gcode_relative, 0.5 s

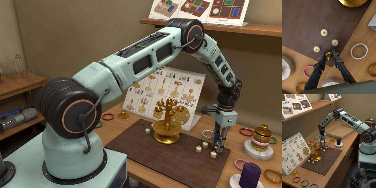R 552 -337 34, -1 0 -100, 87 49 -1, 27. Base. Camera -314 -284 624, 86 31 -41, 35 -94 2

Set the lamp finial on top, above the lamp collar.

G91 G1 X-2.7 Y6.8 Z73.1 A0.1 B0.0 C3.7 S15.2
